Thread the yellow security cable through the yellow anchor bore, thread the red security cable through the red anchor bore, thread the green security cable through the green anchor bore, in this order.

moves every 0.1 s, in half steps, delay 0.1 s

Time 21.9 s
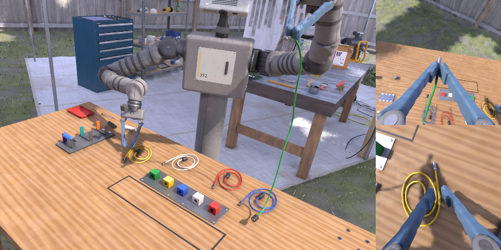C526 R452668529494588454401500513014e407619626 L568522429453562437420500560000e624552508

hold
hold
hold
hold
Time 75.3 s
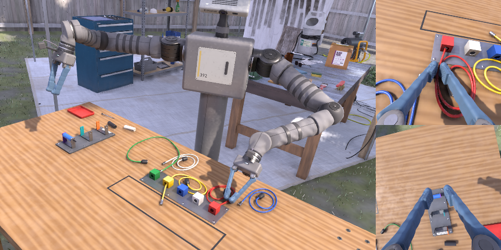C526 R374613534473591468423500564026e398577635 L556673457453561437420500560003e661608527

L497498497
L484494492
L470490483499500502500
L461490475493500505500
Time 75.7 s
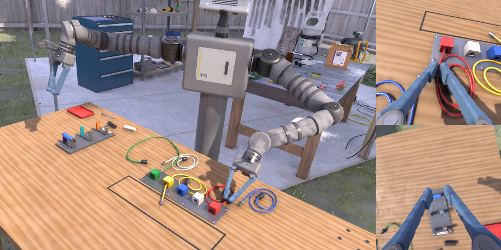C526 R374613534473591468423500564026e398577635 L553672456452561437420500560003e659608526

L460490470488500508500
L462494471483500512500
L466494472481500513516
L474496481
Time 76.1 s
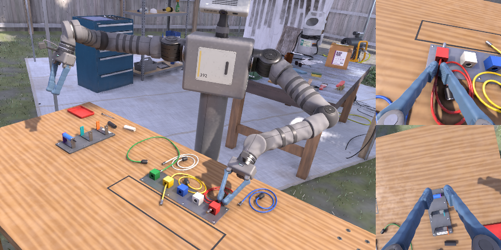C526 R374613534473591468423500564026e398577635 L548671451450555433420501560004e656611525

L485498490492500506500
L491496495496500505500
hold
hold
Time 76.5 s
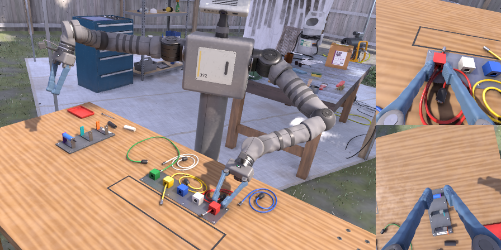C526 R374613534473591468423500564026e398577635 L546670449448550431420500560020e654615526

L498498499501500498510
L500486500508500494500
L503472503515500489500
L505464507521500484500
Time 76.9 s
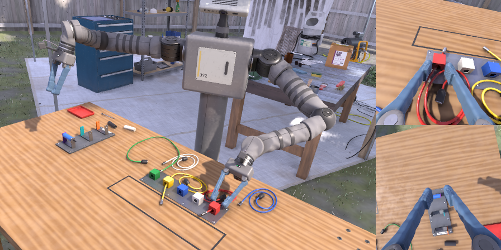C526 R374613534473591468423500564026e398577635 L545668449449554433420500560030e653612524

L505464507523500485500
L503474505517500488500
hold
hold
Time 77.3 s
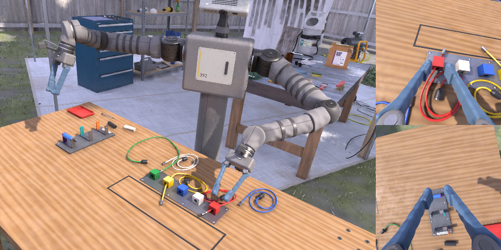C526 R374613534473591468423500564026e398577635 L546664450454564439420500560030e653603520

hold
hold
L487502487508506494500
L473504473517514486500
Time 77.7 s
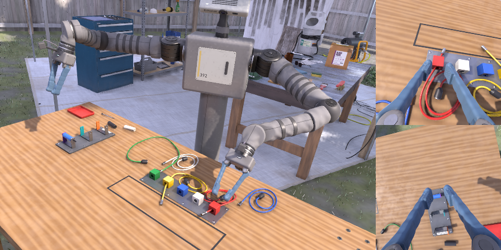C526 R374613534473591468423500564026e398577635 L546664451454565439420500560030e652603519

L458502460526520478500
L453502453530526473500
L448500449531528469500
L450504451530526470500
